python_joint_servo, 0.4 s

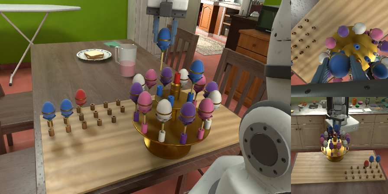R joints 30 11 110 -4 54 32, 462 -246 367, 5 -9 -99, -87 -50 0, 40. Torso joints 542. Base. Camera 77 297 535, 55 -68 -49, -75 -66 7
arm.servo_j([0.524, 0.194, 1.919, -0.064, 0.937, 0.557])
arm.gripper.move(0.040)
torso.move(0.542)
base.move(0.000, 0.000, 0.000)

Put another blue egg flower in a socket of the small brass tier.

arm.servo_j([0.638, 0.143, 2.017, -0.060, 0.887, 0.444])
arm.gripper.move(0.035)
